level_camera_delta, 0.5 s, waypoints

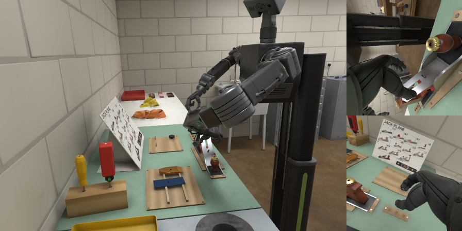R 109 328 1293, 2 93 -37, -100 0 -6, 32, tips 12 17 104, 20 62 105, 5 62 106, -8 34 56, -18 34 49. L 153 397 979, -8 71 70, -99 0 -11, 62, tips 13 -2 104, 20 -76 105, 5 -76 106, -8 -34 55, -18 -33 49. Base. Camera 1357, -1 27 96, 100 3 0

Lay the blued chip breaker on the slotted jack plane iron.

R500500500500500500501t499500500i500500500m500500500r500500500l500500499 L461481460456463475500t500500500i500500500r500500500l500500500 B500500500
